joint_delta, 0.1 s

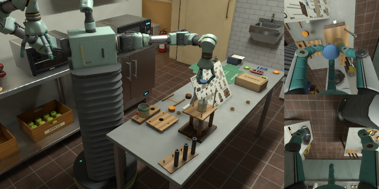R joints -29 134 68 100 -98 136 91, 365 -267 606, 0 0 -100, 0 100 0, 142, tips 0 -82 147, 71 41 147, -71 41 147. L joints 94 81 -82 84 -136 127 6, 400 594 336, 0 0 -100, 65 76 0, 43, tips 0 28 146, 27 -16 146, -25 -14 146. Torso joints 484. Base. Camera 1512 -150 1001, -82 26 -51, 31 95 -1

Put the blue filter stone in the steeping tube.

R501500500501500500501500 L479424482435534433551485t500490497i487509495m512508495 B500500500
